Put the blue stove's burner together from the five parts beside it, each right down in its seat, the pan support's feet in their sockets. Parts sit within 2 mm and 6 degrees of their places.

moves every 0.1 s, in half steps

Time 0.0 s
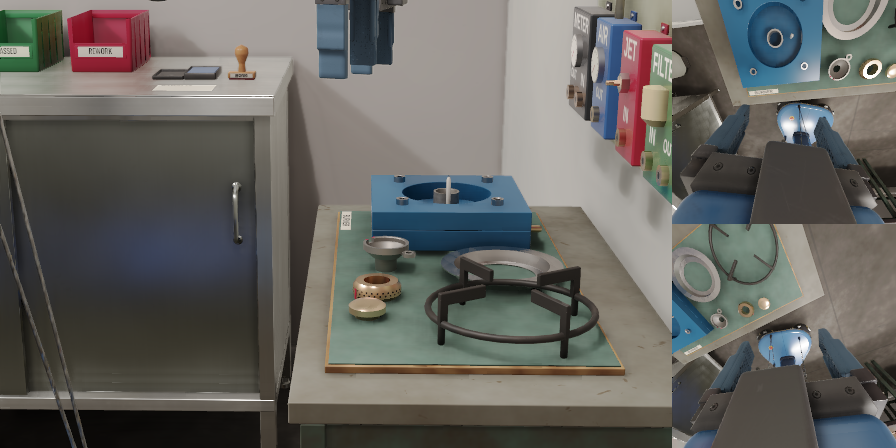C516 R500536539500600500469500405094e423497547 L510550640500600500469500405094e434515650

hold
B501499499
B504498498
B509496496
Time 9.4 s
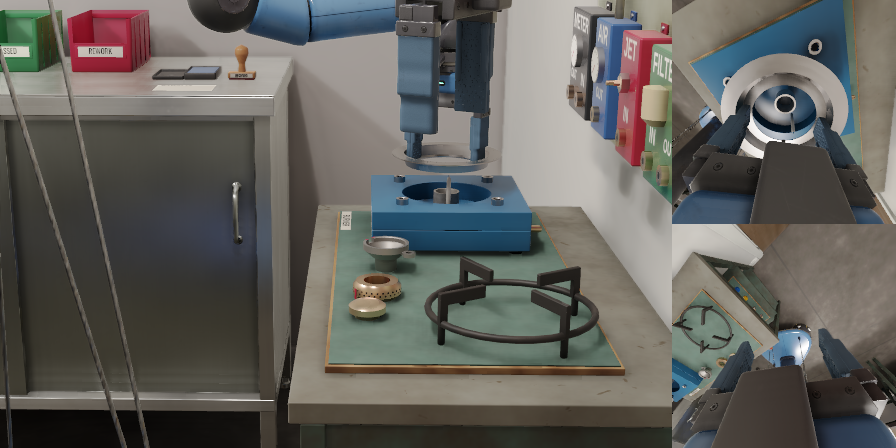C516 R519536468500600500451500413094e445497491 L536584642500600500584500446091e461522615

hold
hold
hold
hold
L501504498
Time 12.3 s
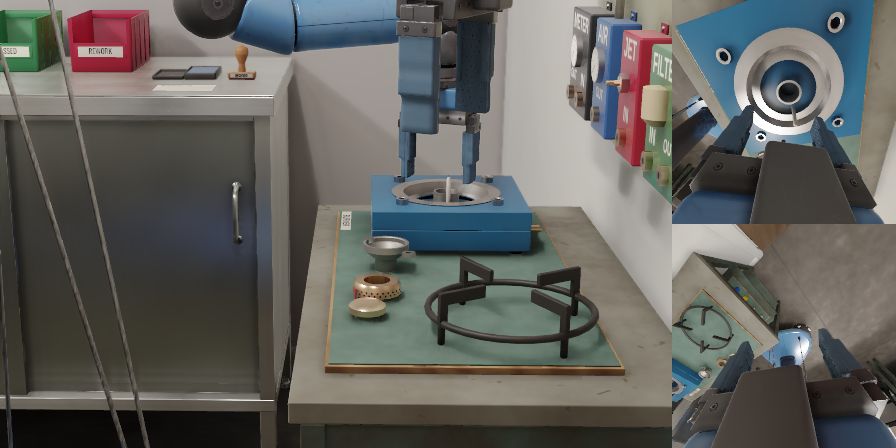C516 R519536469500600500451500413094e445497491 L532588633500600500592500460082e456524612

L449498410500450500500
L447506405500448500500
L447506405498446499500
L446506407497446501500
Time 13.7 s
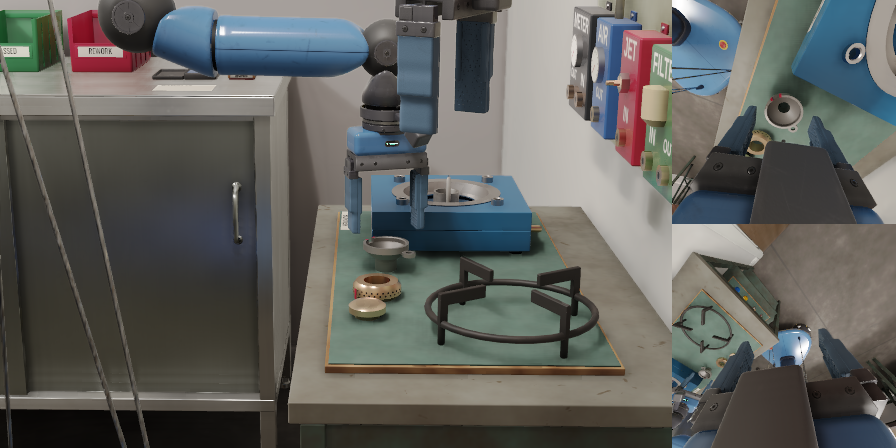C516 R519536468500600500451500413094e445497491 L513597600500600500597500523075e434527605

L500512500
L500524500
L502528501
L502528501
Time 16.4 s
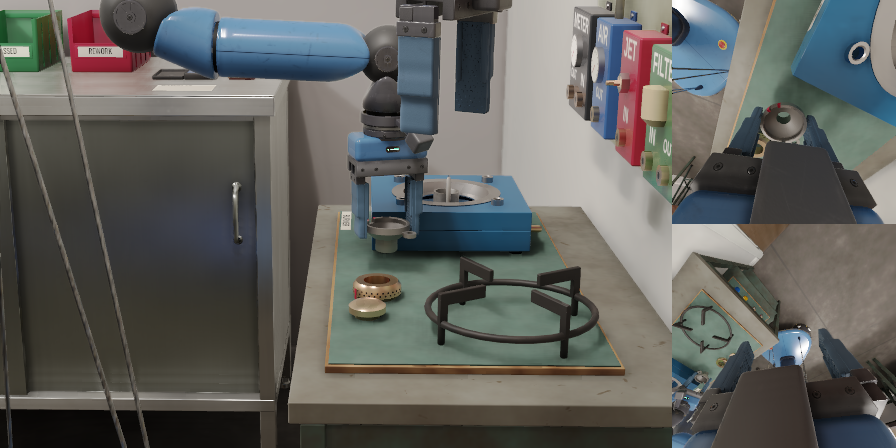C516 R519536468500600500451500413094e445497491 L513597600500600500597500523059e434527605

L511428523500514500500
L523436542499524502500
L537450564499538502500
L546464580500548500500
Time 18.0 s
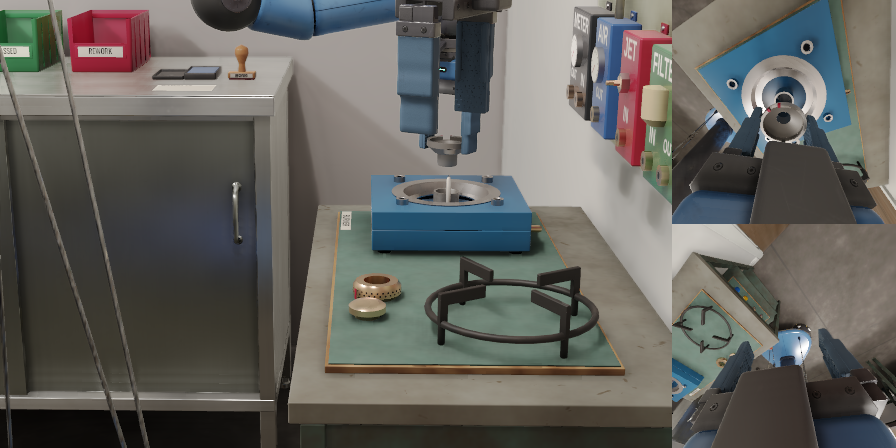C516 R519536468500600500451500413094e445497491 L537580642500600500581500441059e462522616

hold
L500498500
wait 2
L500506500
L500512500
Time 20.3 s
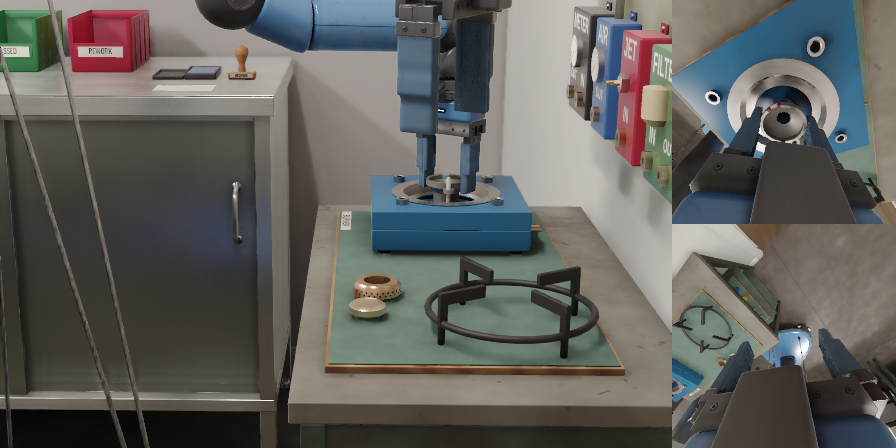C516 R519536468500600500451500413094e445497491 L537594642500600500580500440059e463521616

hold
hold
L500496500
L500482500
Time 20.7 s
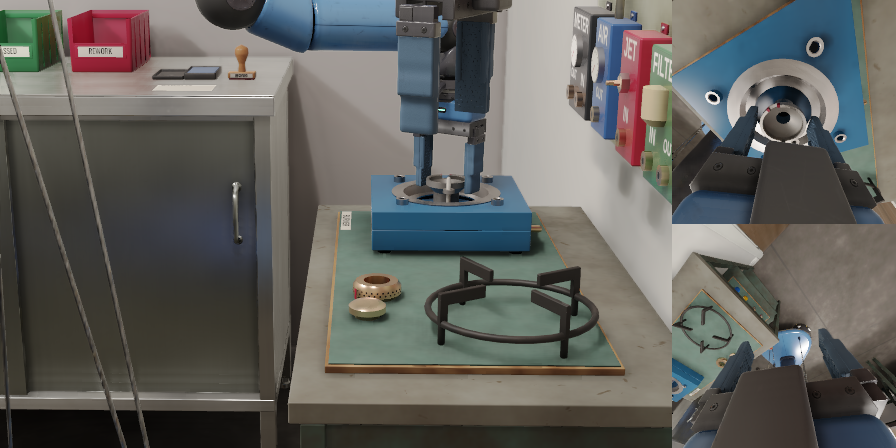C516 R519536468500600500451500413094e445497491 L537593642500600500580500440071e463521616

L497466497
L491456482
L484458462
L474480436
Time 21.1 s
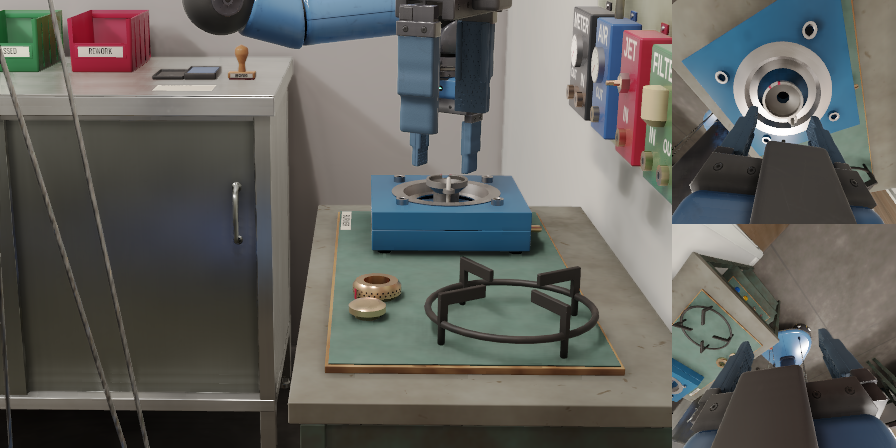C516 R519536468500600500451500413094e445497491 L535585636500600500580500440071e459523614

L467504414500500500503
L461516406
L460518403
L460518403
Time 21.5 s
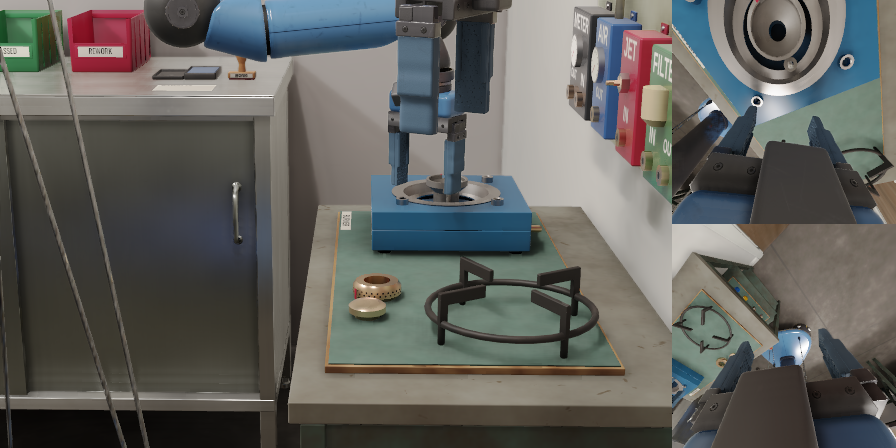C516 R519536468500600500451500413094e445497491 L526588615500600500580500440074e448526607

L460520403
L462520404
L462518404
L460518403
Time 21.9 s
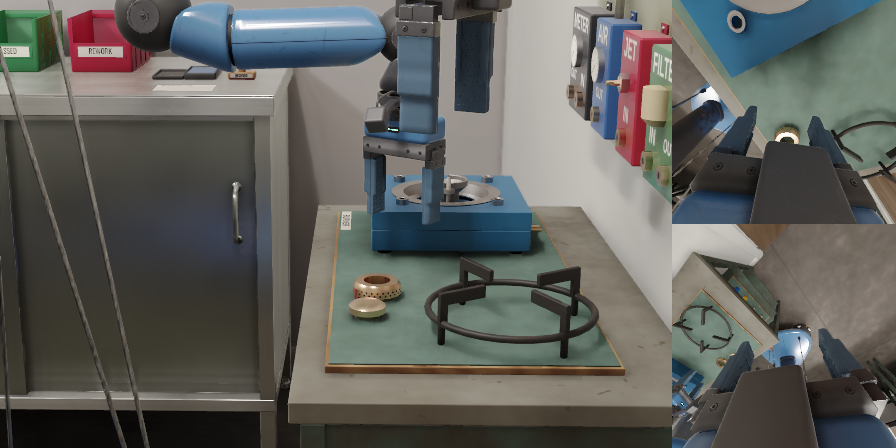C516 R519536468500600500451500413094e445497491 L517592593500600501580500440074e439527604

L462518404
L465518412
L470518424
L481518451
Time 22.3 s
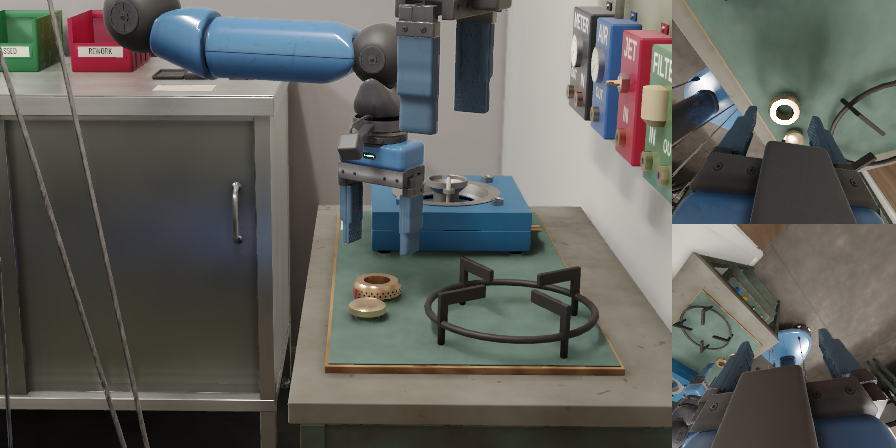C516 R519536468500600500451500413094e445497491 L510596575500600501580500440074e436527604

L492516480
L499508496
hold
hold
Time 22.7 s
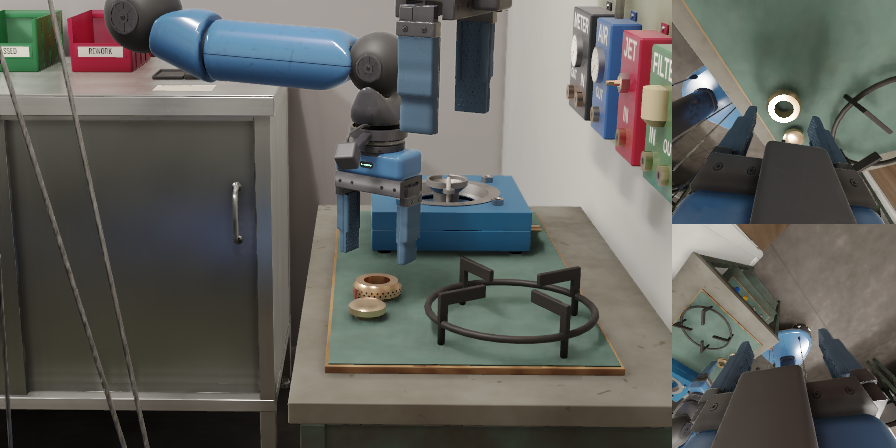C516 R519536468500600500451500413094e445497491 L510598574500600500580500440074e436527604

L500500500
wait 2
L500514500
L501530498
L499536497
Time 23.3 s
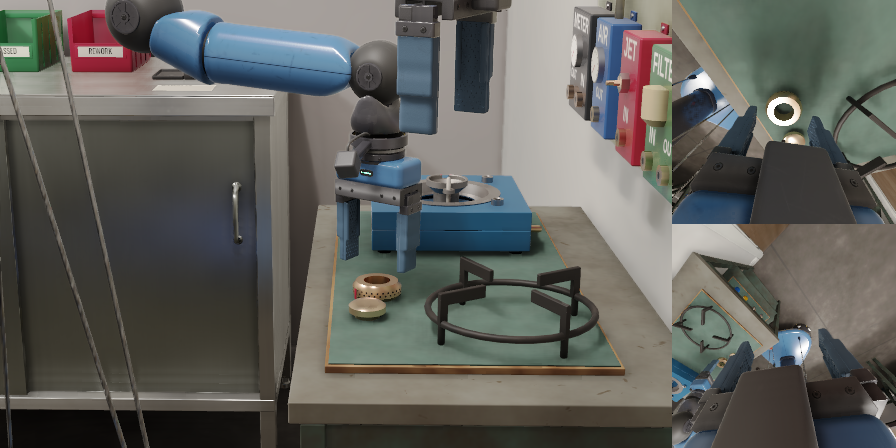C516 R519536468500600500451500413094e445497491 L510602574500600500580500440074e437527603

L498536499
L500530500
L500520500
L500510500
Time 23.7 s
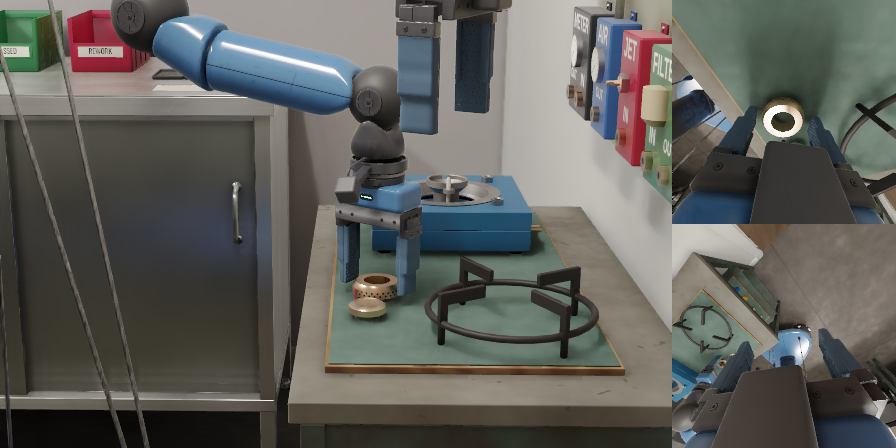C516 R519536468500600500451500413094e445497491 L510608574500600500580500440074e438527603

hold
hold
L497498501500500500460
L497500501500500500460
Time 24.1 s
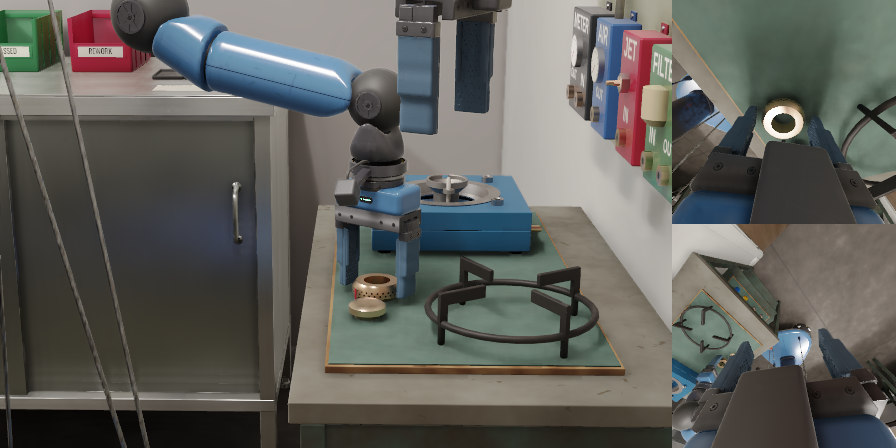C516 R519536468500600500451500413094e445497491 L509609574500600500580500440074e438527603

L500500500500500500460
hold
hold
L500500500500500500460
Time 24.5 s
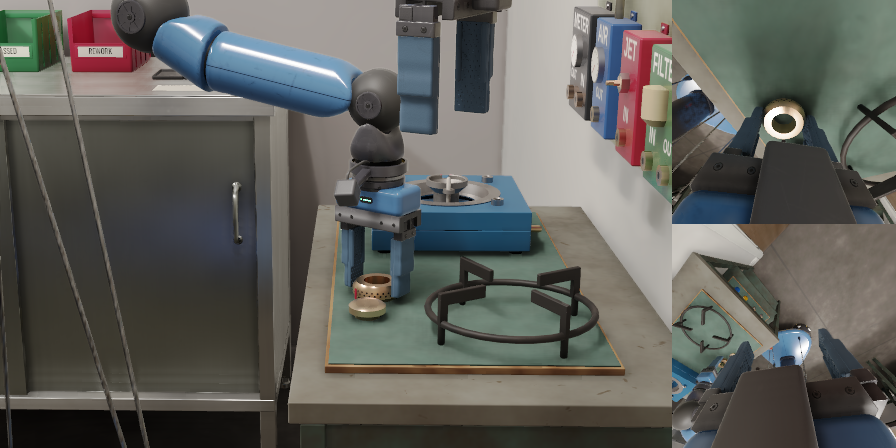C516 R519536468500600500451500413094e445497491 L509609574500600500580500440059e438527603

L500500500500500500490
L500500500500500500490
L500500500500500500490
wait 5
L500486500
L501472503500502500500
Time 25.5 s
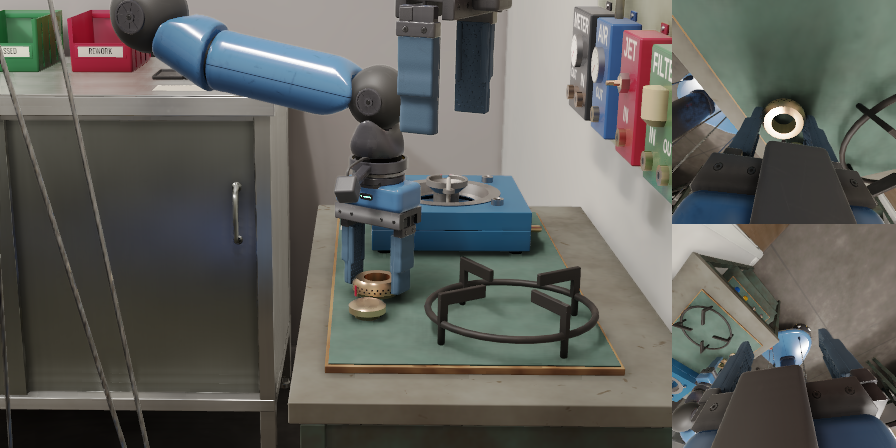C516 R519536468500600500451500413094e445497491 L510607574500600500580500440058e438527603

L509458518500516500500
L514450539500534500500
L523452561500554500500
L532460579500568500500
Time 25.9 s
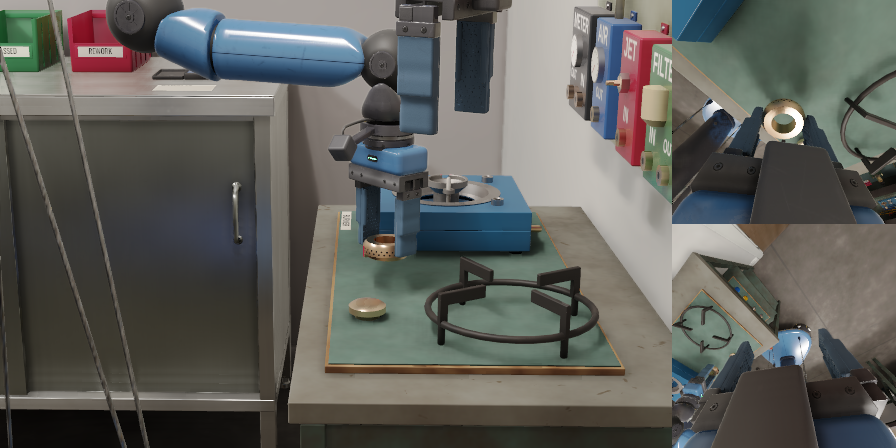C516 R519536468500600500451500413094e445497491 L514597584500600500557500418058e437527604

L535462587500576500500
L535462588501578498500
L535462588503578499500
L535462588503578499500
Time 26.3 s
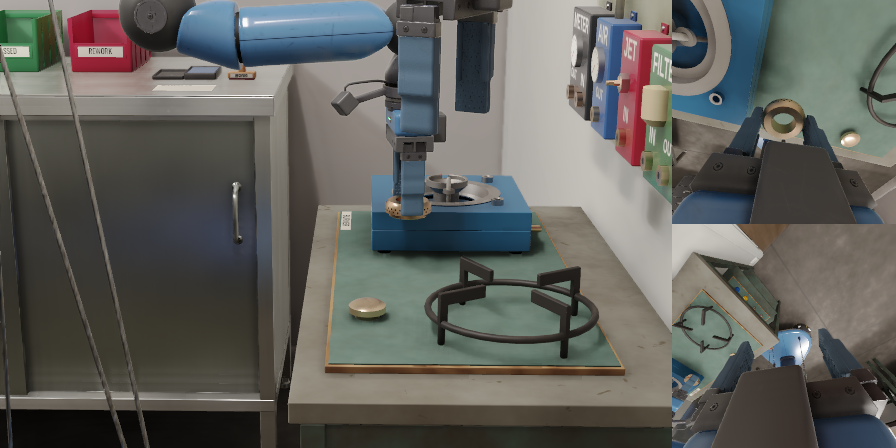C516 R519536468500600500451500413094e445497491 L521589604500600500501500400058e440527605

L537460587500578500500
L535462587502578501500
L535462588503578499500
L535462588501578498500
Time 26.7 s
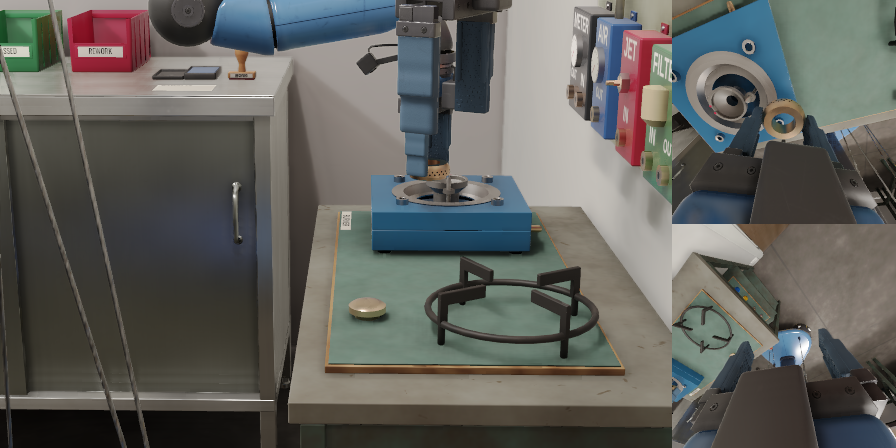C516 R519536468500600500451500413094e445497491 L529581623500600500445500417058e449526608

L535462587500576500500
L533466582502572501500
L525484566502558501500
L518504546501542498500
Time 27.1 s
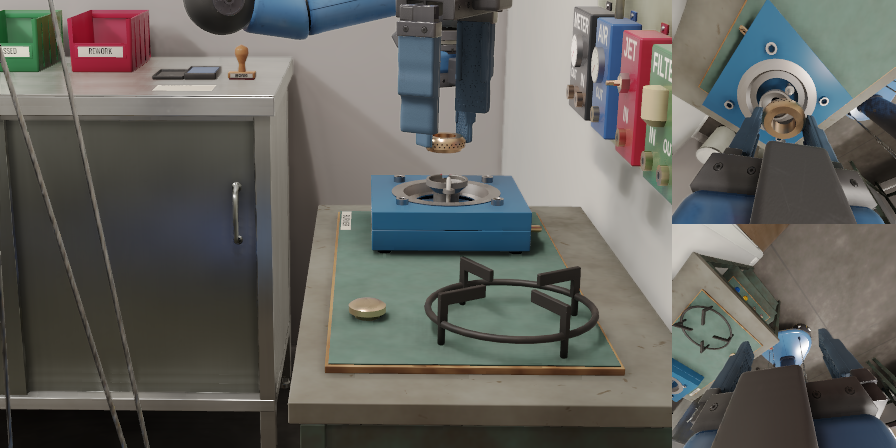C516 R519536469500600500451500413094e445497491 L536577640500600500412499452058e460523614

L510518525501526498500
L505526510500512500500
L501522504
L499514502501502498500
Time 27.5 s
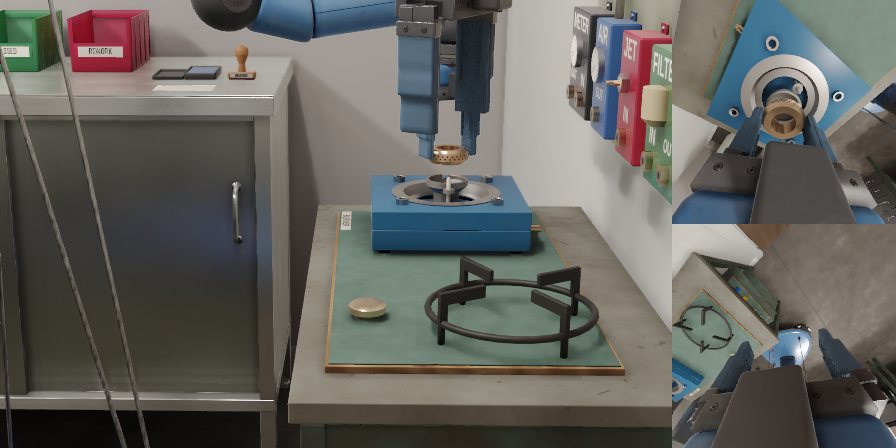C516 R519536468500600500451500413094e445497491 L537582642500600500408500461058e462522616

L498506499
hold
hold
L500498500
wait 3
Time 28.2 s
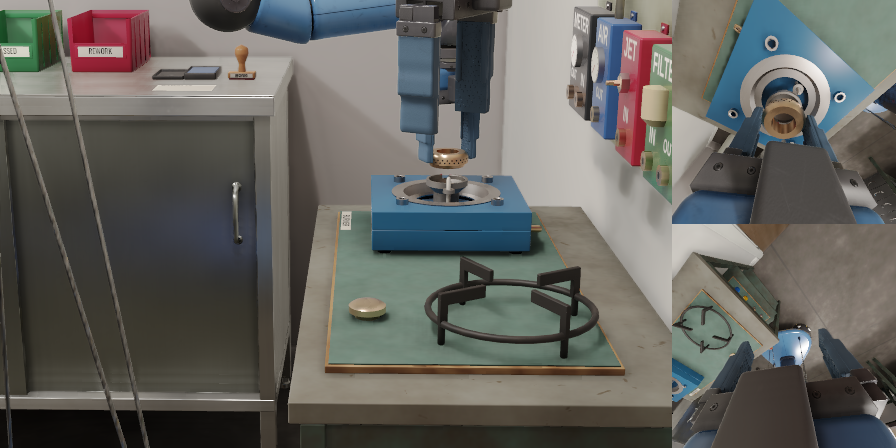C516 R519536468500600500451500413094e445497491 L537583642500600500408500461058e461522616

L500504500
L500510500
L500510500
L500510500
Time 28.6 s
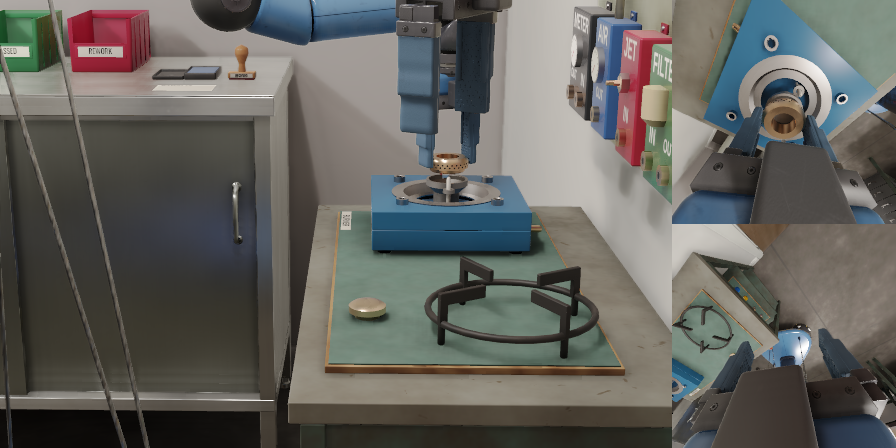C516 R519536468500600500451500413094e445497491 L537585642500600500408500461058e462522616

L498512499
L498514499
L498512499
L500508500
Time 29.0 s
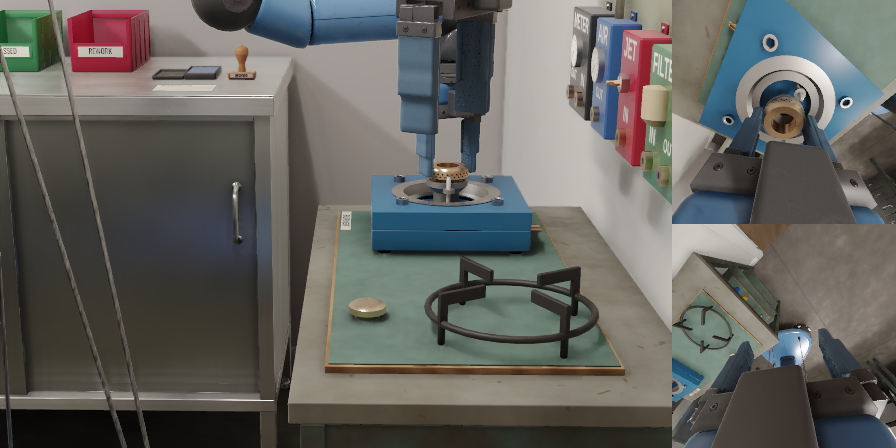C516 R519536468500600500451500413094e445497491 L537588642500600500408500461058e462522616

L500504500
L500500500
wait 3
L498500499500500500512
hold
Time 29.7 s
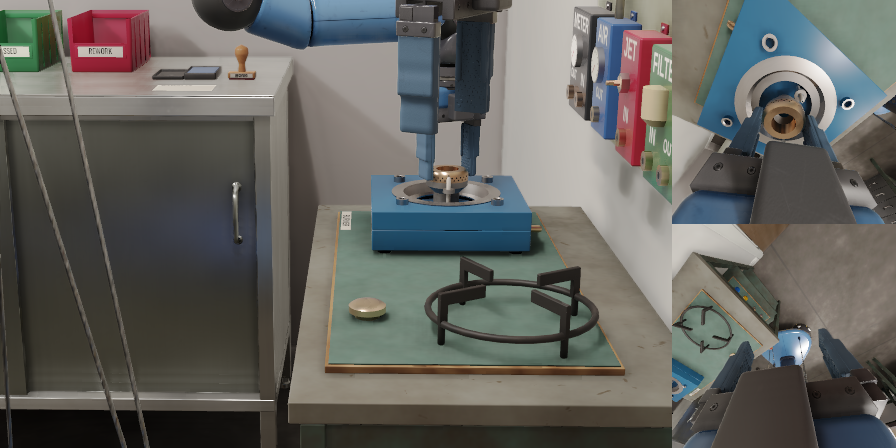C516 R519536468500600500451500413094e445497491 L537589642500600500408500461058e462522616

hold
hold
hold
hold
L500496500
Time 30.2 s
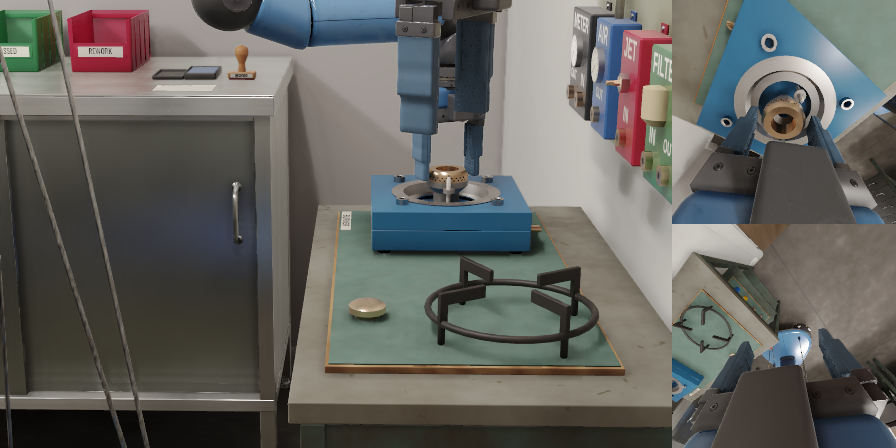C516 R519536468500600500451500413094e445497491 L537590642500600500408500461070e462522616

L500482500
L499468497
L493458485
L489458466500498500500
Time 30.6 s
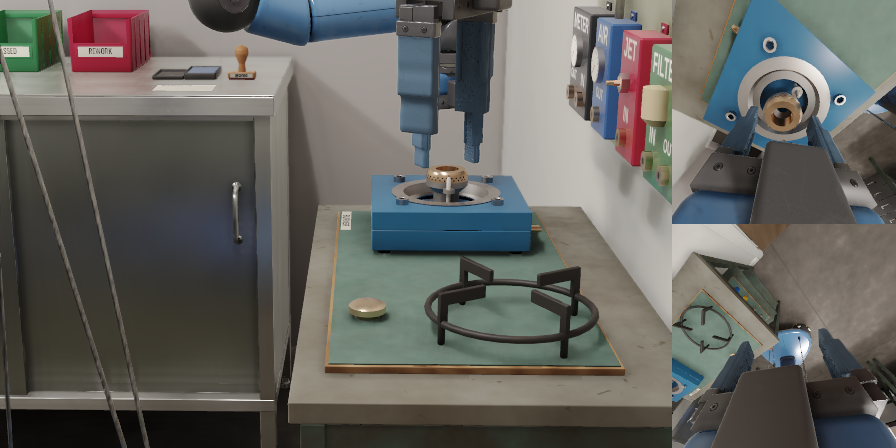C516 R519536468500600500451500413094e445497491 L537583641500600500408500461070e460522615

L480478442
L471502420499498502489
L467514408
L465518405500498500500
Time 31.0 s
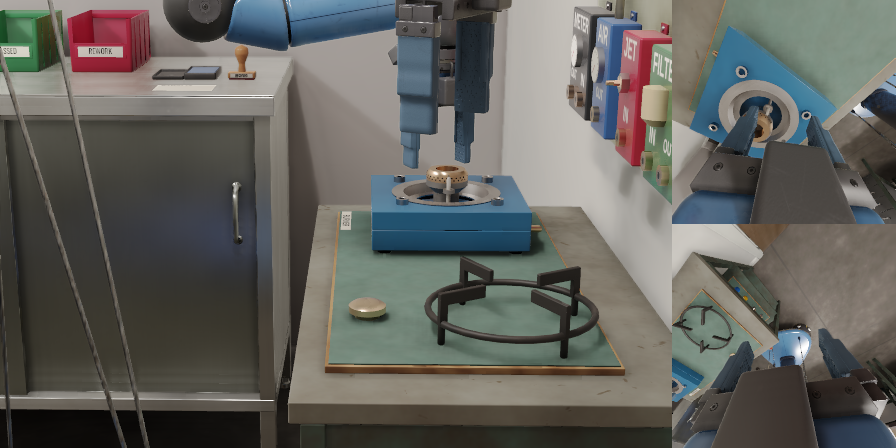C516 R519536468500600500451500413094e445497491 L531582624500600500409500460070e452525609

L465520405
L465520405498498499500
L467520406
L467520406500498500500
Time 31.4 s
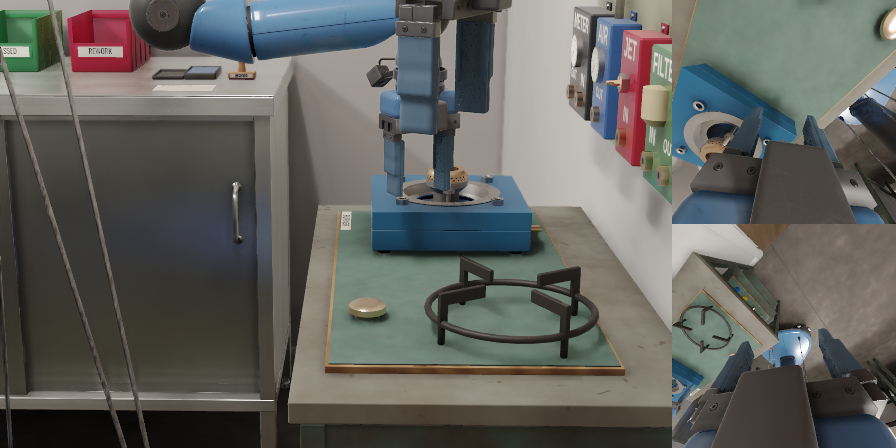C516 R519536468500600500451500413094e445497491 L523586603500600500409501458059e443527605

L467520406499496502500
L467518406
L465518405498498499500
L465520405498498499500
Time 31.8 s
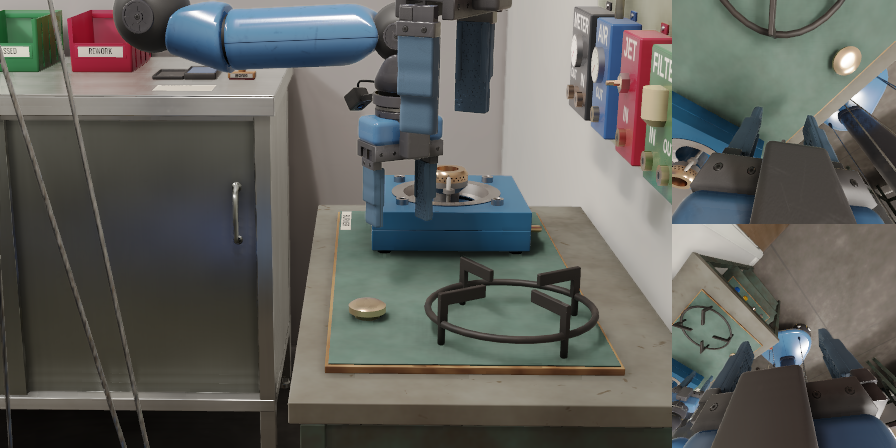C516 R519536468500600500451500413094e445497491 L516591582500600501410500456059e439527603

L465520405
L467520408497498501500
L470518415
L477516428500498500500
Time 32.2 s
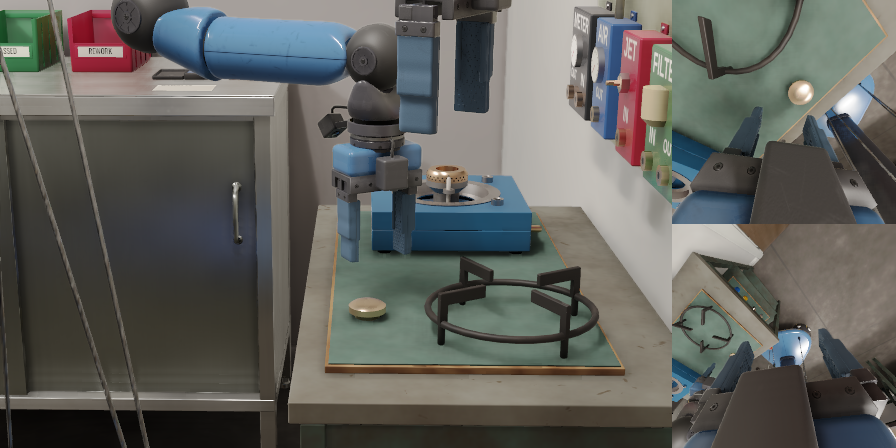C516 R519536468500600500451500413094e445497491 L508595562500600500411500455059e439527601

L486516455
L496516482
L499510496
L500502500
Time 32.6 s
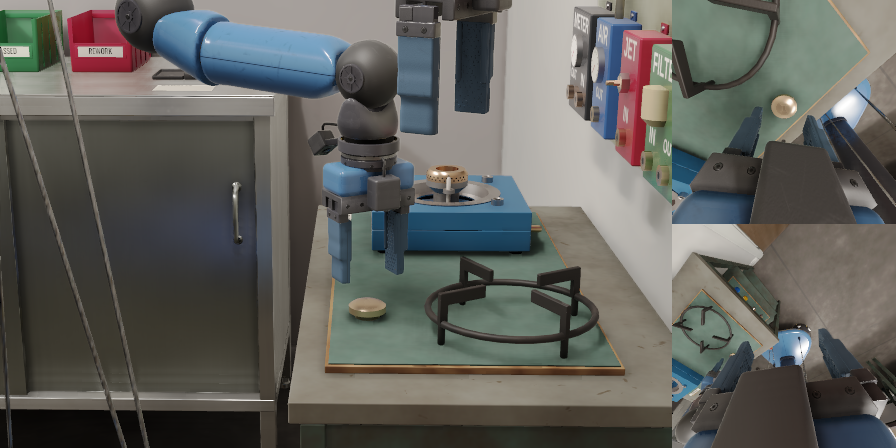C516 R519536468500600500451500413094e445497491 L506598556500600501411500454059e441527600

hold
hold
hold
L500512500
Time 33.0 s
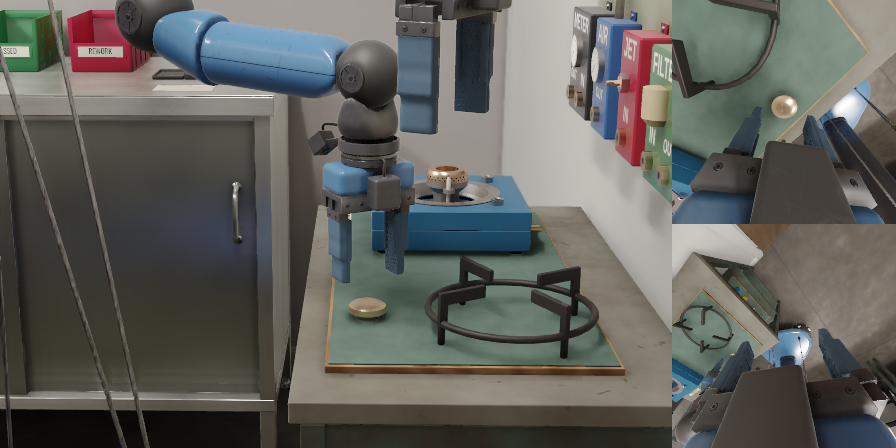C516 R519536468500600500451500413094e445497491 L506598556500600500411500454059e440527600

L500526500
L500534500
L500536500498500499500
L499530502
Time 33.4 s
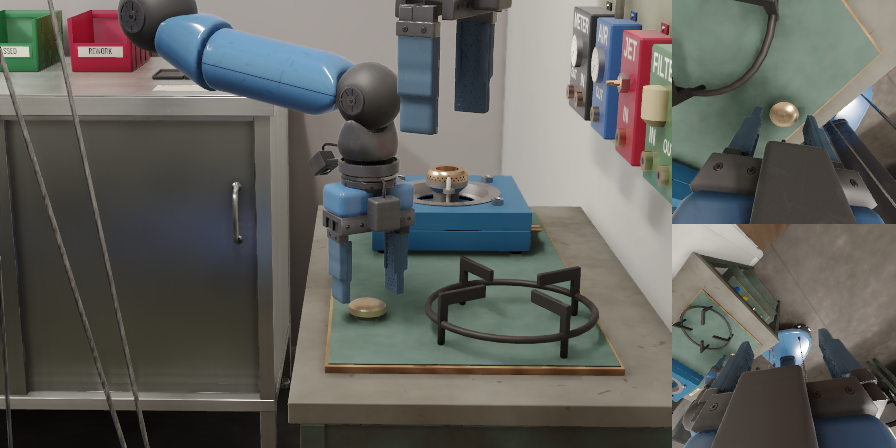C516 R519536468500600500451500413094e445497491 L506605556500600500411500454059e442527599

L499520502
hold
L498502499
L498500499500500500460
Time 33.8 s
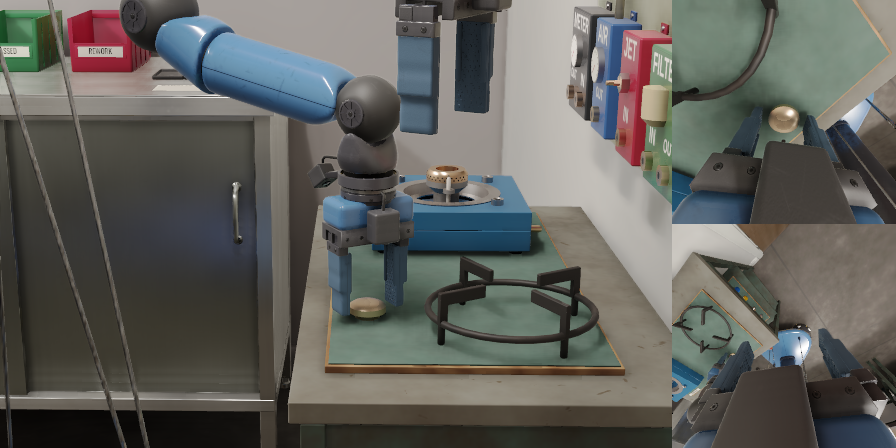C516 R519536468500600500451500413094e445497491 L506608556500600500411500454059e442527599

L500500500500500500460
L500498500500500500460
L500498500500500500460
L499500502500500500460
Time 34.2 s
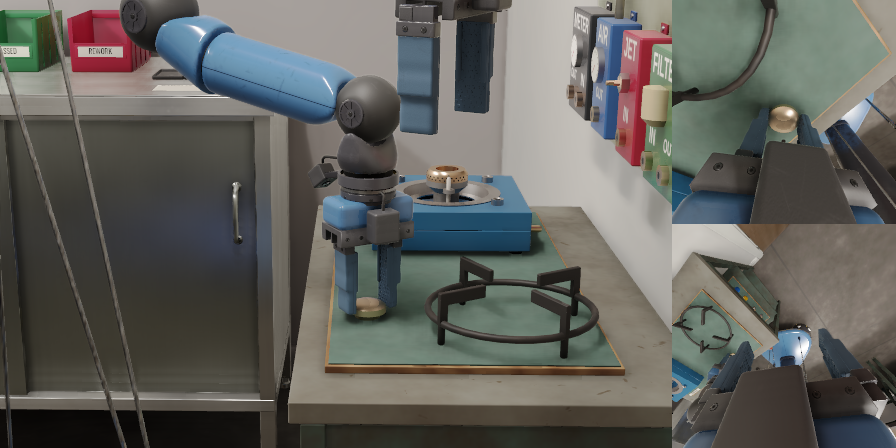C516 R519536468500600500451500413094e445497491 L506608556500600500411500454042e442527599

L500500500500500500490
L500500500500500500490
L500500500500500500490
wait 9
L500486500
L502470505
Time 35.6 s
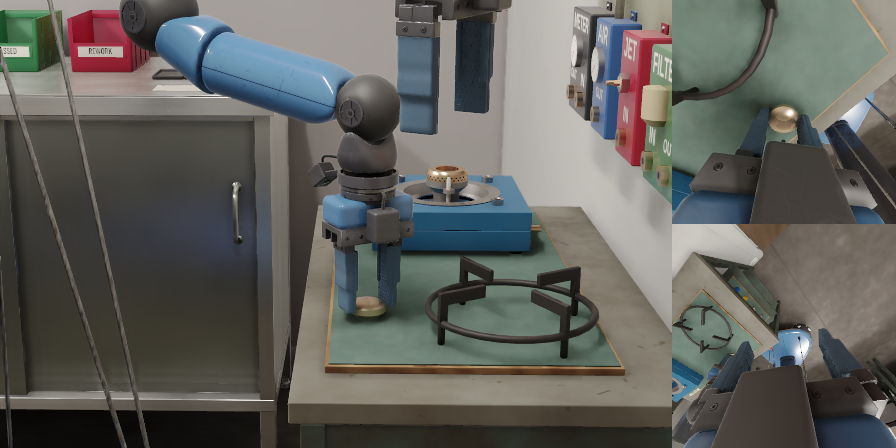C516 R519536468500600500451500413094e445497491 L506607556500600500411500454042e442527599

L511464534
L524462566
L529462586
L533464599
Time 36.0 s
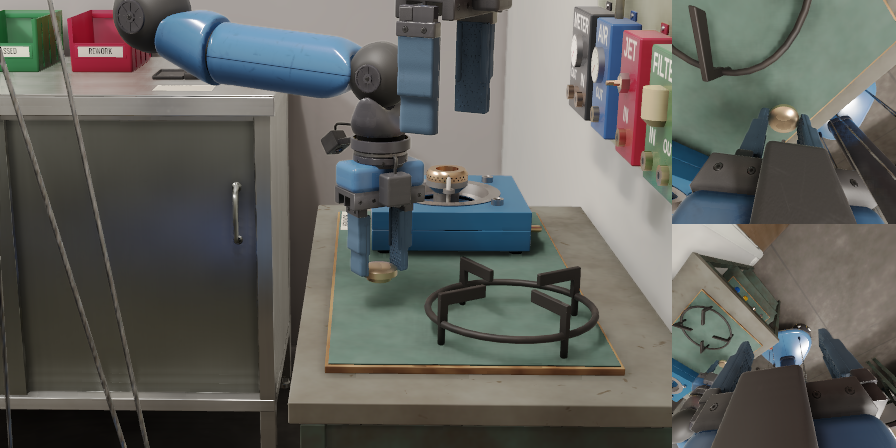C516 R519536468500600500451500413094e445497491 L511599568500600499411500454042e439527602

L536466602
L537466600
L535466599
L534464601
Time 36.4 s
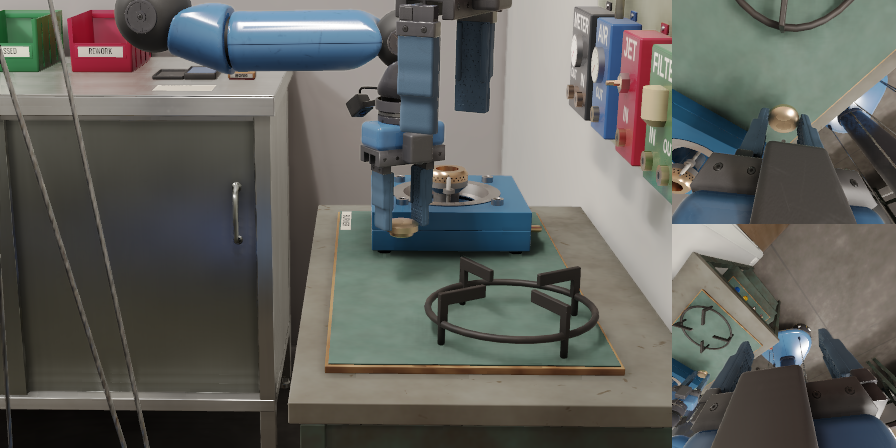C516 R519536468500600500451500413094e445497491 L519592591500600499411499454042e440527604

L536464602
L538464602
L536464602
L536464602
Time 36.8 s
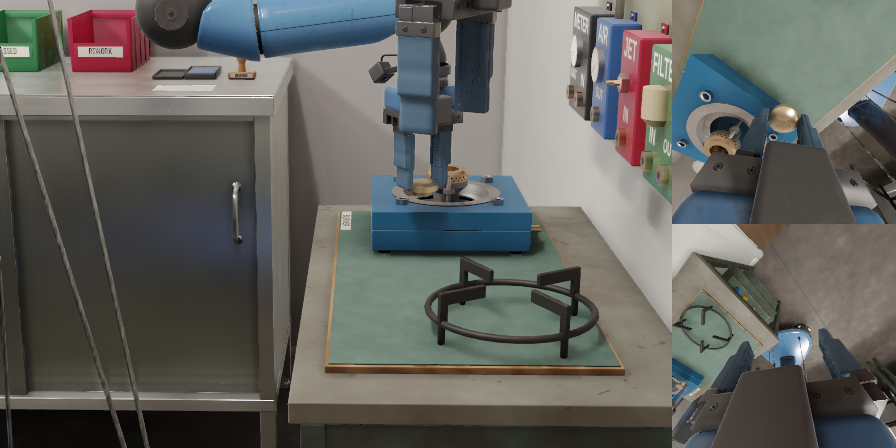C516 R519536468500600500451500413094e445497491 L526584613500600499411499454042e447526607

L536464602
L535466599
L533472588
L527482575
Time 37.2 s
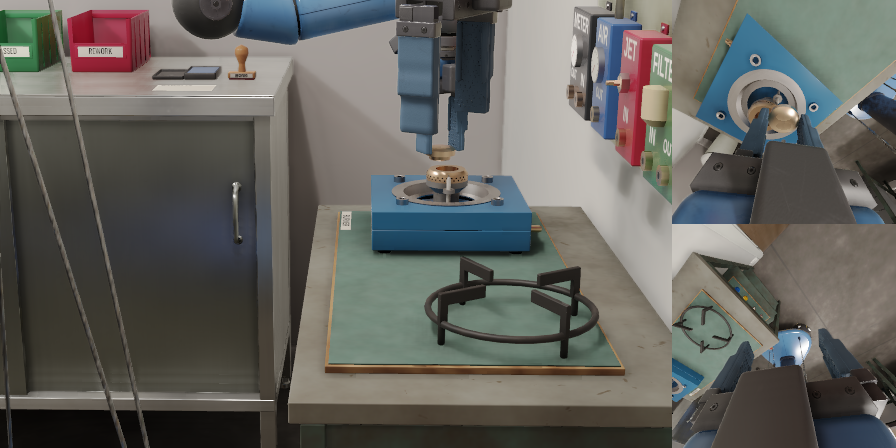C516 R519536468500600500451500413094e445497491 L534577634500600499411500454042e457524613

L518500551
L510518527
L503522510
L501516503
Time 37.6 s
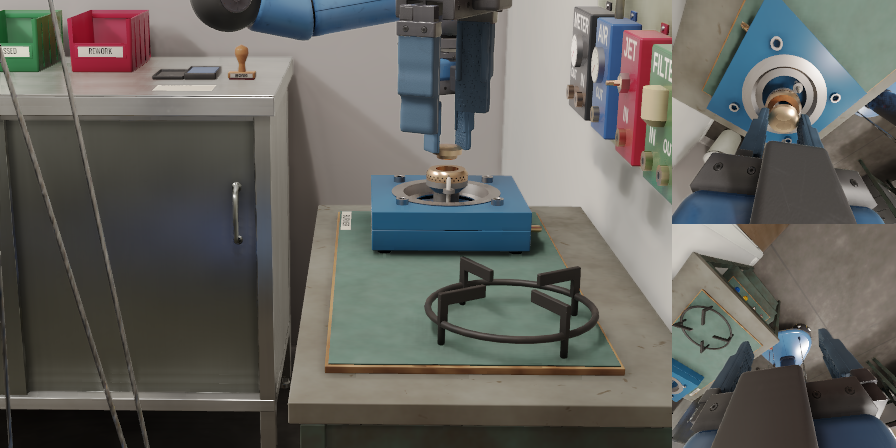C516 R519536469500600500451500413094e445497491 L537580642500600499411500454042e461522616

L501508498
hold
hold
hold
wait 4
